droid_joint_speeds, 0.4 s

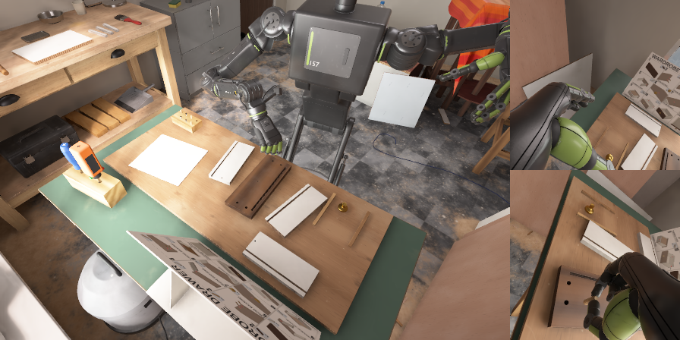R joints 30 41 -42 128 55 -77 0, 363 -87 910, 0 -1 -100, 49 87 -1, 0, tips 17 35 106, 19 53 108, 7 45 64, -10 41 58, -22 41 52. L joints 58 114 -23 126 111 -64 86, 352 340 1257, 35 -65 -68, -77 -61 19, 96, tips 15 12 123, 21 -106 124, 4 -106 125, -13 -107 122, -28 -104 102. Torso joints 447. Base. Camera 1025 149 1594, -61 -27 -74, -42 91 1

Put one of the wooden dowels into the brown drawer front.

[-0.18, 0.01, -0.09, 0.00, -0.18, 0.16, -0.04, 0.99, 0.000, 0.000, 0.000, 0.001, -0.003, -0.002, 0.000, 0.000, 0.000, 0.000, 0.000, 0.000, 0.000, 0.000, 0.000, 0.00, 0.00, 0.00, 0.00, 0.00, 0.00, 0.00, 0.00, 0.000, 0.000, 0.000, 0.000, 0.000, 0.000, 0.000, 0.000, 0.000, 0.000, 0.000, 0.000, 0.000, 0.000, 0.000, 0.000, 0.000, 0.000, 0.000]
